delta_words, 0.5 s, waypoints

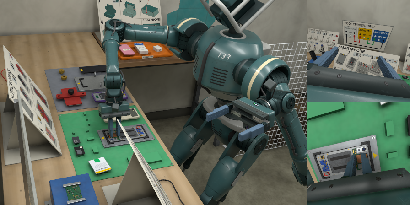R -70 835 1137, 9 97 -22, -93 0 -38, 16. L 235 506 756, -83 10 -55, -53 13 83, 110. Base. Camera 862, 5 51 86, 100 -10 0

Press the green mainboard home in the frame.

R right 1 down 14 away 2 tipaway 1 L left 1 tipaway 0 B500500500
